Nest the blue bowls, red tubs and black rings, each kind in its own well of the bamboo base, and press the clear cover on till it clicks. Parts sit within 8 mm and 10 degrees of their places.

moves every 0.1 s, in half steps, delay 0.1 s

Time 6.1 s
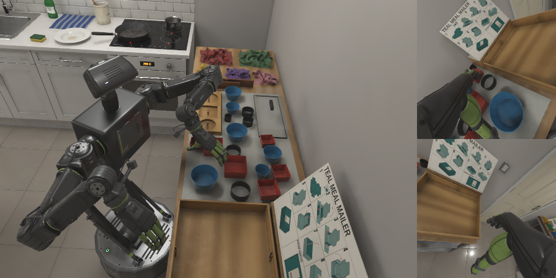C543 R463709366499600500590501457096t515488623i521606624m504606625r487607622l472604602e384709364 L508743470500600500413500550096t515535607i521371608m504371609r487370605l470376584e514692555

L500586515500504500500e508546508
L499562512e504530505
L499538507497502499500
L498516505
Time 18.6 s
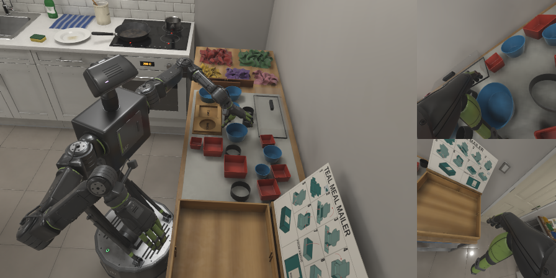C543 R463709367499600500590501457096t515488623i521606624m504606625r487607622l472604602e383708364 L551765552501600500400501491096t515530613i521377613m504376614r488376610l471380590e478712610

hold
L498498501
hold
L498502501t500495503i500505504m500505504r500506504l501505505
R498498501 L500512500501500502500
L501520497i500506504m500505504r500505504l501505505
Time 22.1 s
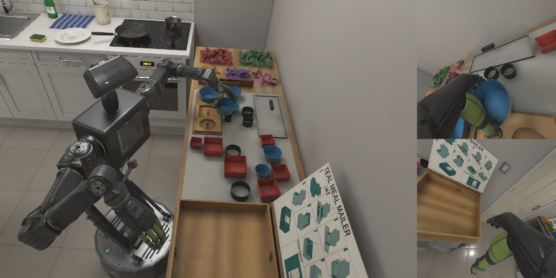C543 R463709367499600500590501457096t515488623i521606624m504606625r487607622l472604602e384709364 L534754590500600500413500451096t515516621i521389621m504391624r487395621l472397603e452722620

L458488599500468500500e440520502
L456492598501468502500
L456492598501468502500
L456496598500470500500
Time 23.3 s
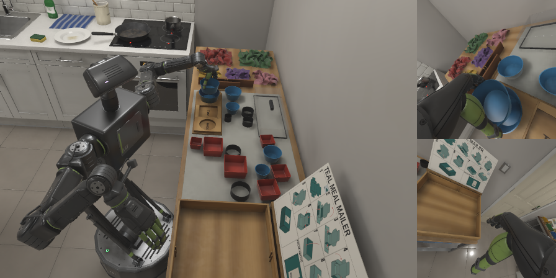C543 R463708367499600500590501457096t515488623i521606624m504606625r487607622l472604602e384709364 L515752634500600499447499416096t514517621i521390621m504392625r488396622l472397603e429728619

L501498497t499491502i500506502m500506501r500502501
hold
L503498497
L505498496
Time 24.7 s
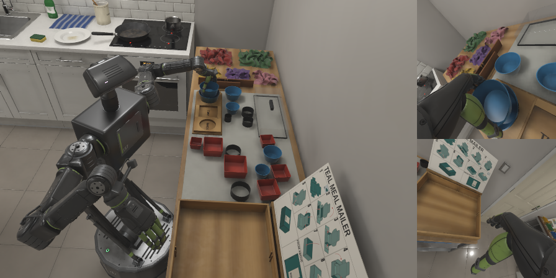C543 R463709367499600500590501457096t515488623i521606624m504606625r487607622l472604602e384709364 L514758633501600499446500416096t515516621i521389621m504391625r488395622l472397603e427729619

L501528497
L499518498
L499508498
hold
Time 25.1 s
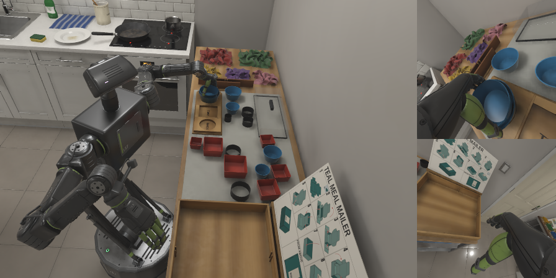C543 R463709367499600500590501457096t515488623i521606624m504606625r487607622l472604602e384709364 L514764633501600499446500416096t515516621i521389621m504391625r488395622l472397603e425730618

hold
Lt499494501i499506502m500506501
L500500500t499498501i500502501m500502501r500501500
Lt500501499i500499499m500499499r500499500l500499500
L502496499t500503498i500497498m500497498r500496499l500497498
L512486501t500504497i500494496m500494496r500494498l500496497
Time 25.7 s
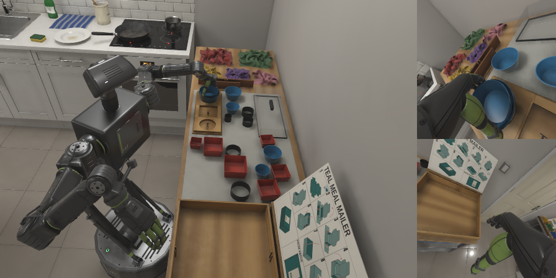C543 R463709367499600500590501457096t515488623i521606624m504606625r487607622l472604602e384709364 L514764633501600499446500416096t515518620i521389621m504391624r488395622l472397603e425730618

L527476508t500507496i500492495m500489493r500490494l500490493e533496505
L557480516t499505497i500496498m500492495r500490494e560492508
L587488523i500499499m500496497r500492495
L602496527t500500499l500495496
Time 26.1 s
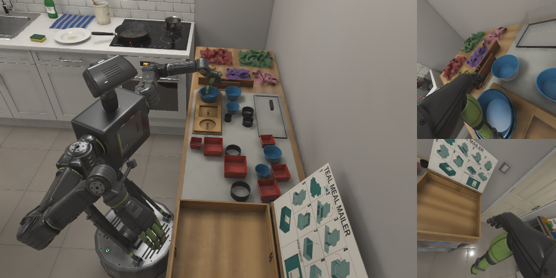C543 R463709367499600500590501457096t515488623i521606624m504606625r487607622l472604602e384708364 L523761635501600499446499416096t515525616i521381617m504381618r487384616l472388597e432729619

L602502529503500501500m500501500
L600508528l500498498
L589512524
L565510517
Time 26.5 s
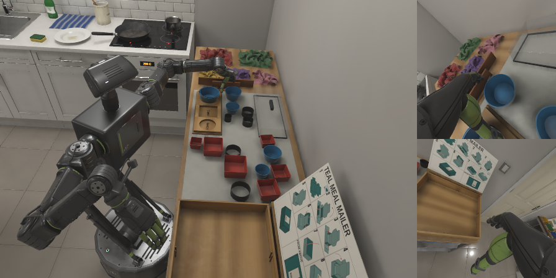C543 R463709367499600500590501457096t515488623i521606624m504606625r487607622l472604602e384709364 L545762642500600499446499416096t515524616i521383617m504381618r487381614l472385594e452722619

L540506511
L518502505
hold
hold
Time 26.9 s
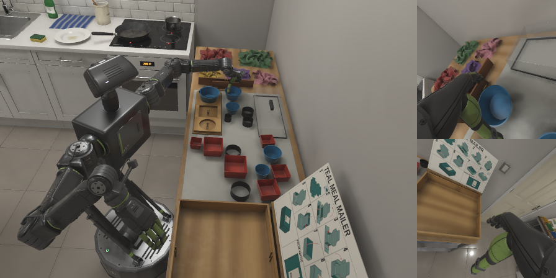C543 R463709367499600500590501457096t515488623i521606624m504606625r487607622l472604602e384709364 L553764644500600500446500416096t515524616i521383617m504381618r487381614l473386595e462719617

hold
hold
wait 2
L496496500
hold
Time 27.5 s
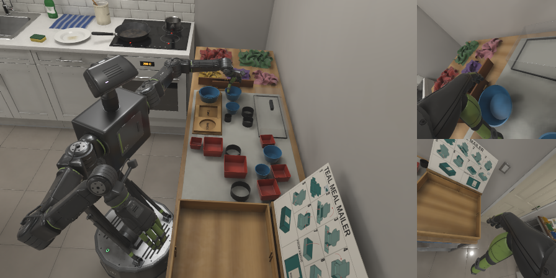C543 R463709367499600500590501457096t515488623i521606624m504606625r487607622l472604602e384709364 L553764644500600500446500416096t515524616i521383617m504381618r487381614l473386595e462719617

hold
L499498498
hold
L501504497t500496503i500503503m500505503r500506504l499505504
L503512497
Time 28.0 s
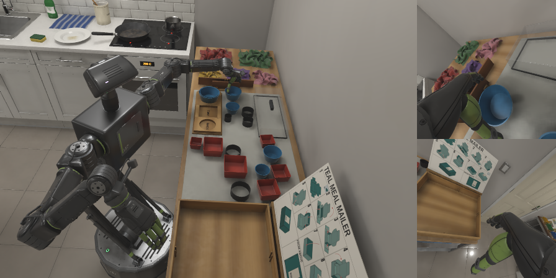C543 R463709367499600500590501457096t515488623i521606624m504606625r487607622l472604602e384709364 L552764644500600500446500416096t515524616i521383617m504382618r487381615l473386595e462719617

L503522497i500505503m500505503r500506503l500506505
L503528497t500497502i500507504m500504503r500506503l500508505
L501526497i500507504m500504503r500505503
L499518498t500498501m500505503l500504502
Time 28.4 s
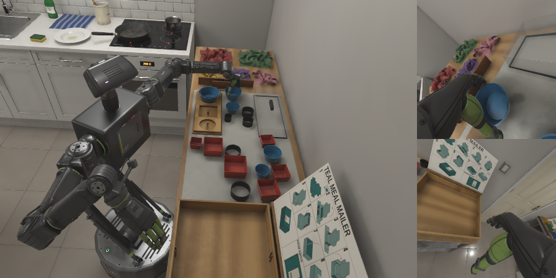C543 R463709367499600500590501457096t515488623i521606624m504606625r487607622l472604602e384709364 L553769644500600500446500416096t515519619i521389621m504388622r488389619l472396602e463718617

L497508499t500496502i500506503m500505503r500505502
Lt500495503i500506502m500505502r500506501l500499500
Lm500505501l500496498
Lt500496502i500499500m500505500r500505500l500495497
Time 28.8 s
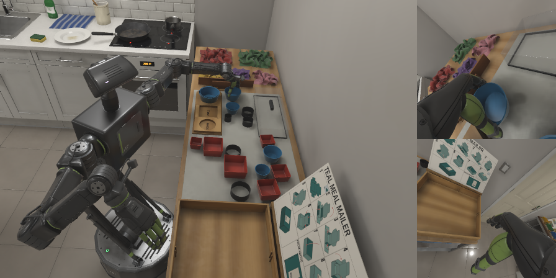C543 R463709367499600500590501457096t515488623i521606624m504606625r487607622l472604602e384709364 L553771644500600500446500416096t515516621i521397625m504394625r488396622l472398603e463718617

Lt500499500m500504500r500505500
L499500498m500505500r500505500
Li500498499m500505500r500505500
Lm500505500r500505500
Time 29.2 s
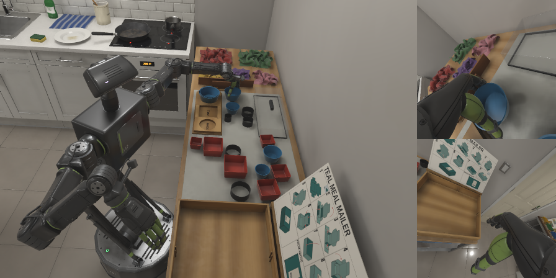C543 R463709367499600500590501457096t515488623i521606624m504606625r487607622l472604602e384709364 L553771644500600500446500416096t515517621i521396625m504399625r488402622l472393600e463718617

Lt500489504i500502501m500499500r500501500
Lt500483505i500503501m500500501r500499500
Lt500479506i500505501m500502500
Li500507502m500505500r500503500
Lt500484505m500506500
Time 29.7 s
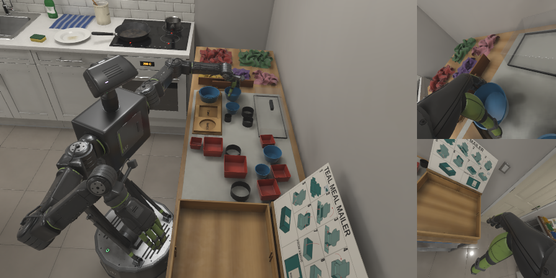C543 R463709367499600500590501457096t515488623i521606624m504606625r487607622l472604602e384709364 L553771643500600500446500416096t515514622i521396625m504398626r487402621l472393600e463718617

Lr500504501
Li499508502
hold
L497490499
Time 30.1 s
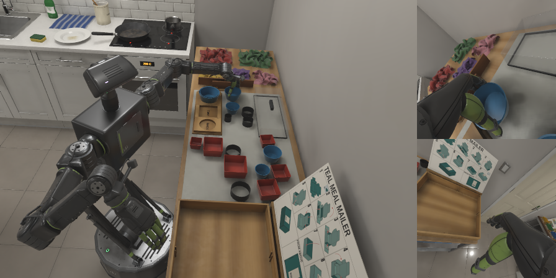C543 R463709367499600500590501457096t515488623i521606624m504606625r487607622l472604602e384709364 L553771643500600500446500416096t515514622i521397625m504399625r487402622l472393600e463718617

L497472499
L490446498e490508502
L475420493e480514504
L455416487
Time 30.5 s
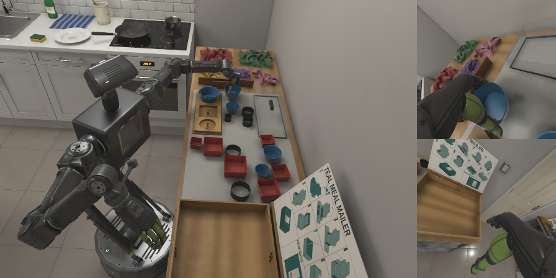C543 R463709367499600500590501457096t515488623i521606624m504606625r487607622l472604602e384709364 L552764643500600500446500416096t515514622i521397625m504399625r487403622l472393600e462719617

L435434481
L418460477t498485504
L404480475
L398494473501498502500e414536503
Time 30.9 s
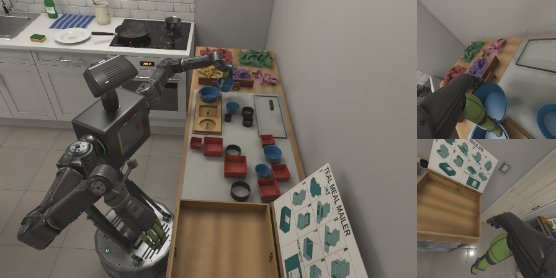C543 R463709367499600500590501457096t515488623i521606624m504606625r487607622l472604602e384708364 L537752639501600500446501416096t515514622i521397625m504399625r487403622l472393600e451723619

L400500472
L417500475
L442502482
L471502489
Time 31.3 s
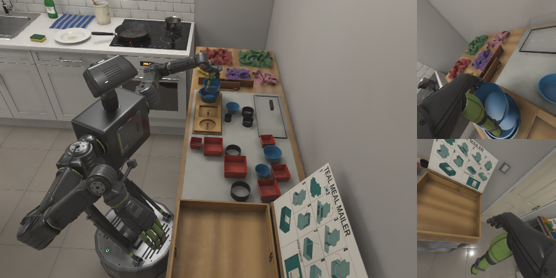C543 R463708367499600500590501457096t515488623i521606624m504606625r487607622l472604602e384709364 L518751634501600501447501415096t514514622i521397625m504399625r487402622l472393600e434729619

L489500496
hold
hold
hold
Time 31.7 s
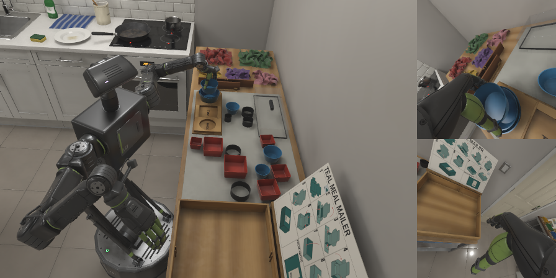C543 R463709367499600500590501457096t515488623i521606624m504606625r487607622l472604602e384708364 L516752634500600500447500415096t514514622i521397625m504399625r487402622l472393600e431730619

L501498497
L501500497
L500506496
L499514494t499486504r501503500
L498528496498500501500
L499538498
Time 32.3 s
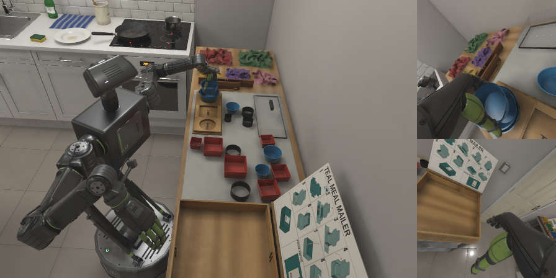C543 R463709367499600500590501457096t515488623i521606624m504606625r487607622l472604602e384708364 L516754633500600500447500415096t514514622i521397625m504399625r487402622l472393600e430730619

L499538498
L501530497e494512496
L502520499
L502510499
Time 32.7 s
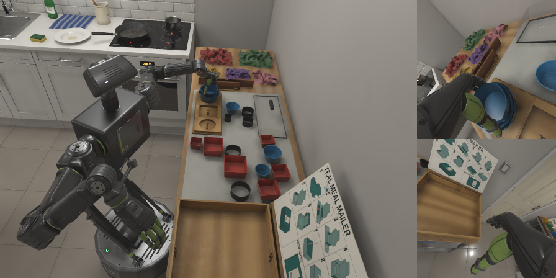C543 R463708367499600500590501457096t515488623i521606624m504606625r487607622l472604602e384708364 L515762633499600500447499415096t514514622i521397625m504399625r488403622l472393600e428732618

L499504498
hold
hold
hold
